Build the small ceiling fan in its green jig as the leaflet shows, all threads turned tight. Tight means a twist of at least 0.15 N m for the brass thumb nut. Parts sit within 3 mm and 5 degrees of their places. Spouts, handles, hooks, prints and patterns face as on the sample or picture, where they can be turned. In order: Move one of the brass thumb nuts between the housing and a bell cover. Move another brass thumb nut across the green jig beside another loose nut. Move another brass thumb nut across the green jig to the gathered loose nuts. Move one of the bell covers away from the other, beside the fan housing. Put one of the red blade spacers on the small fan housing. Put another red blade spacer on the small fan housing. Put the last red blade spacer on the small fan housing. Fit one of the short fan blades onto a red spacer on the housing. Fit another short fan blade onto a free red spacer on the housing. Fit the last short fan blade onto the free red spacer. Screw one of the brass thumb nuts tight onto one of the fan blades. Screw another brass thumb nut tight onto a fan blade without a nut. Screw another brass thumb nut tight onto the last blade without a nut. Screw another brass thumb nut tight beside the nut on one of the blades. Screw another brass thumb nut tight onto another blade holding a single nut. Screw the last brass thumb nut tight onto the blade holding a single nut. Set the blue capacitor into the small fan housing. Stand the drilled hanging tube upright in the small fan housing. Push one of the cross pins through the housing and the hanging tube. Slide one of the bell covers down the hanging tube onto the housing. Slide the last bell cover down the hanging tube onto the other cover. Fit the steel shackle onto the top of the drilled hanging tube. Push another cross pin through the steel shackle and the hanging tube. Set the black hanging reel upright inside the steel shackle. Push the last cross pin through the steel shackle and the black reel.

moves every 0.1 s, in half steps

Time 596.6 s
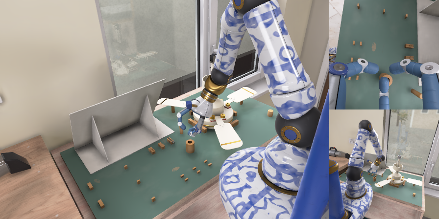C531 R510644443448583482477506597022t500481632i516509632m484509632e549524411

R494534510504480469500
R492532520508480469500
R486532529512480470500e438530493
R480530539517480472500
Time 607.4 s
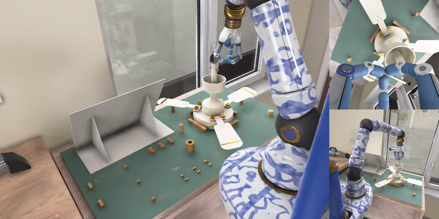C531 R558597496495600507438491578005t500491632i510505632m490504633e555521412

hold
hold
hold
R499498502497502497500
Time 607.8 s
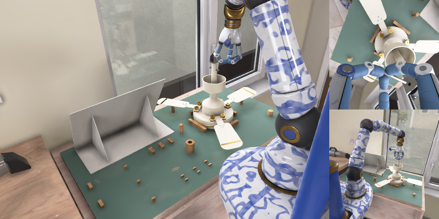C531 R558598496495600507438492578005t500491632i511505632m491505633e555521412

R497498507490502492500
R494498510488502491500
R494500510i489497492
R494500509
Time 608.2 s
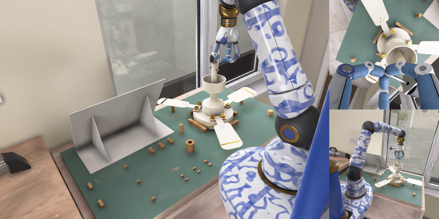C531 R557597498500600501439499579005t500491632i511505632m491505633e552525416

R494500509500500500500
R492500510m508499496
R493500508
R493498508
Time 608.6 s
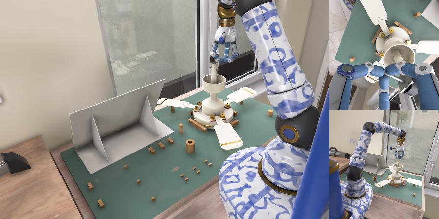C531 R555597500500600501439500579005t500492632i511505632m491505633e551526418

R494500509
R494500510
R494500510
R494500509
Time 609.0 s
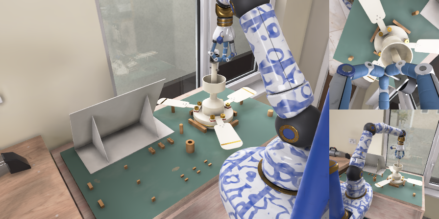C531 R554597501500600501439500579005t500492632i511505632m491505633e551527420

R494500509
R493498508
R493500508
R493500508
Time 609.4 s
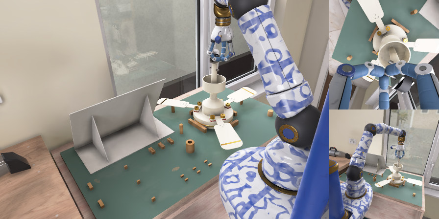C531 R552597503500600501439500579005t500492632i511505632m491505633e550529422

R494500510
R494498509
hold
R500500500
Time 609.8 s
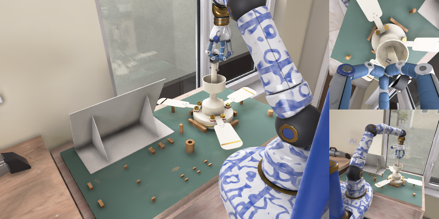C531 R551597505500600501439500579005t500492632i511505632m491505633e550530423

hold
hold
Rt500501500i494499496m504499498
R501498498t500500499i499500500m501500500
Rt500499500i501500500m499501500
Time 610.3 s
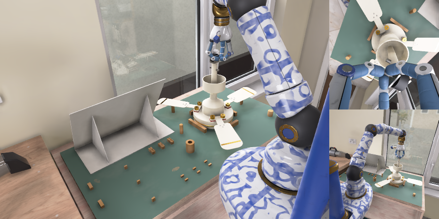C531 R552597505500600501439499579005t500491632i511506633m490505633e550530423

Rt500498500i501501500m499501500
Rt500497500i502501499m498501499
Rt500497500i502502499m498502499
Rt500491500i507505499m493505499
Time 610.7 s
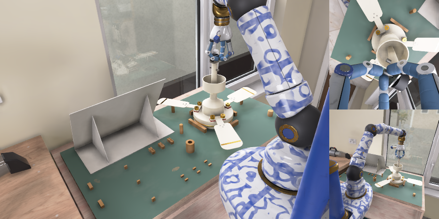C531 R552597504500600501439499579009t500489632i513506633m489506633e550529423

Rt500486502i511507500m489507500
Rt500482502i514508501m486508500
Ri509505501
R498500506i505503500
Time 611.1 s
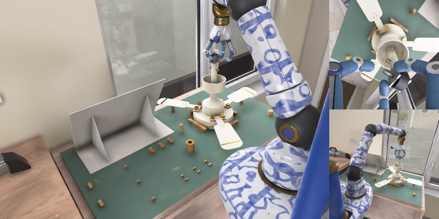C531 R552597504500600501439499579042t500471634i525514633m476514632e550529423

R491502512500502500500
R486502518t500500499
R483502521500504500500
R484502519
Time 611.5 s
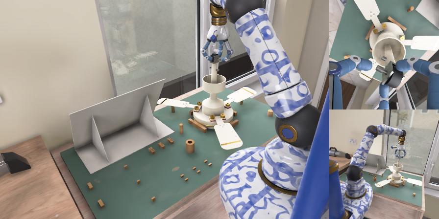C531 R549598508500600501440500580046t500469633i527515632m473515632e548532426

R487502516
R494500510
R498500506
hold
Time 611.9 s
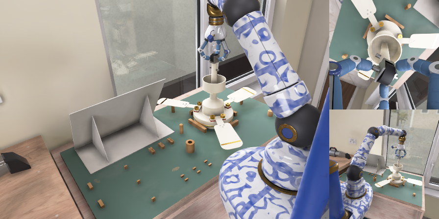C531 R547598510500600501440500580046t500469633i527515632m473515632e548534429

hold
R501484496
R505468493
R510458480
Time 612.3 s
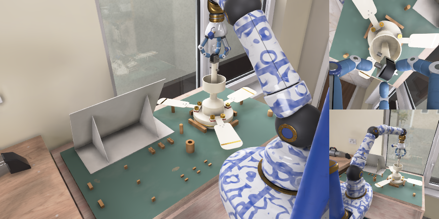C531 R548594509500600501440499580046t500469633i527515632m473515632e549534428

R514456465
R519458445
R525464432e515456435
R525470430e518458434
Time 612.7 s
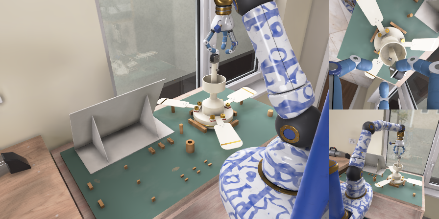C531 R552586497500600501440499580046t500469633i527515632m473515632e552525417

R523474436
R519478447
R515482456
R512486464
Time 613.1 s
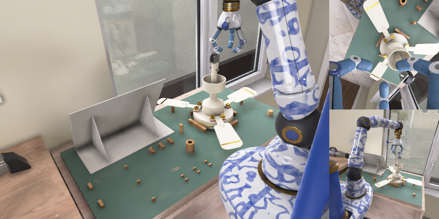C531 R556581487500600501440499580046t500469633i527515632m473515632e557518405

R511490472
R506494485
R502498494
hold
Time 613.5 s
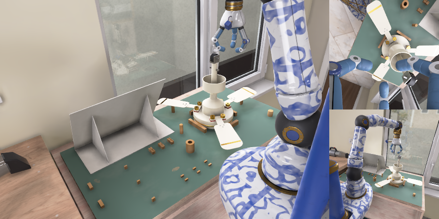C531 R557580484500600501441499580046t500469633i527515632m473515632e560517402

hold
hold
hold
hold
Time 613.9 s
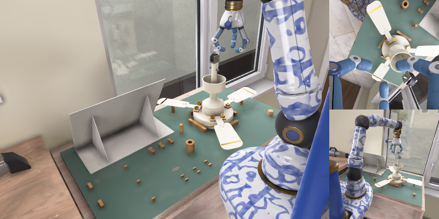C531 R557580484500600501441499580046t500469633i527515632m473515632e560517402

hold
hold
hold
hold
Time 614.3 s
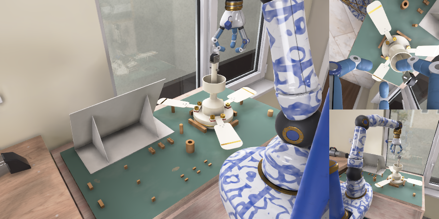C531 R557580484500600501440499580046t500469633i527515632m473515632e560517402

done
